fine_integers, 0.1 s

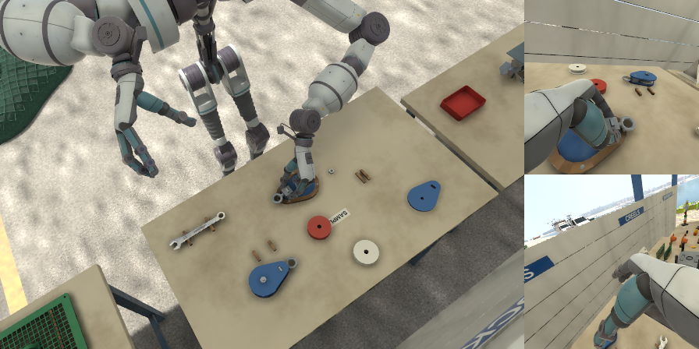R 580 -351 565, 68 35 -64, 46 -89 1, 119, tips 21 -14 152, 30 130 154, 6 130 155. L 591 -65 33, -1 -63 -78, -100 0 1, 13, tips 22 -34 153, 23 -81 155, 9 -55 79. Base. Camera 1106 -381 1227, -45 20 -87, 54 84 -9
58025,-35073,56490,-26103,-6471,-12182,11900,2128,-1356,15191,2995,12958,15361,574,13026,15451,59127,-6510,3256,18312,-18201,6391,1333,2181,-3426,15288,2306,-8054,15462,888,-5546,7873,0,0,0

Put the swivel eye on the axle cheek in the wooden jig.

58039,-35075,56488,-26104,-6471,-12181,11900,2125,-1353,15192,2996,12954,15362,572,13023,15453,59129,-6529,2784,18243,-18164,6365,0,2488,-5342,14783,2605,-6132,14875,888,-5520,7898,-3,-4,2
